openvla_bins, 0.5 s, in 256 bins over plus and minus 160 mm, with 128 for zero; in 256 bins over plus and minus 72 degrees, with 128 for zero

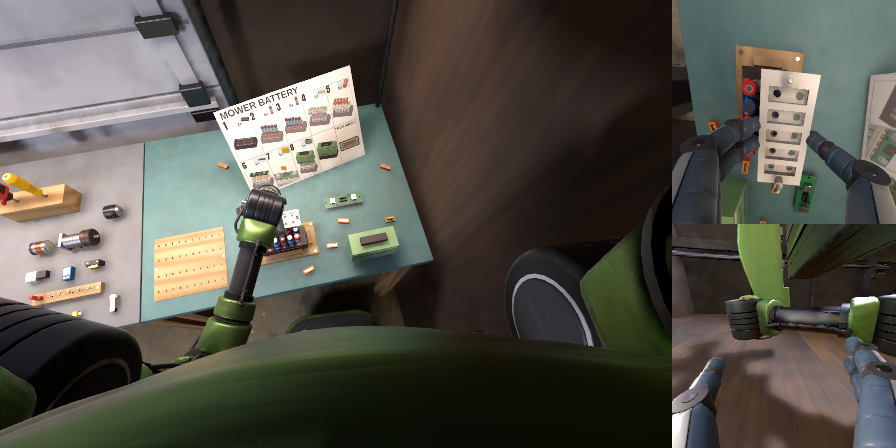R 229 248 459, 3 -25 -97, 9 97 -24, 126, tips 0 -75 146, 12 74 147, -12 74 147. L -170 -10 888, 0 38 92, -22 -90 38, 46, tips 0 32 145, 12 -31 147, -12 -32 146. Base. Head -7 68. Camera 1794, 0 -37 -93

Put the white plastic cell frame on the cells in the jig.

128 128 128 128 128 128 255 128 128 128 128 128 128 128 128 128 131 137 126 127 128 128 63 128 128 128 128 128 128 128 128 128 128 128 128 128 128
